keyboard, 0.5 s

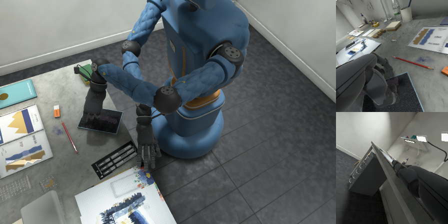R -3 955 398, 3 87 -49, 5 -49 -87, 26, tips 58 103 74, 33 140 100, 6 153 101, -22 144 97. L -255 866 528, -23 97 2, 0 -2 100, 10, tips 17 -27 108, 25 -62 110, 6 -45 65, -13 -42 58. Camera 1672, 7 84 54, 100 -8 0

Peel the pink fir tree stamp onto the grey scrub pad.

R> x15 middle 0 2 -1 L> a11 f36 w22 e1 x10
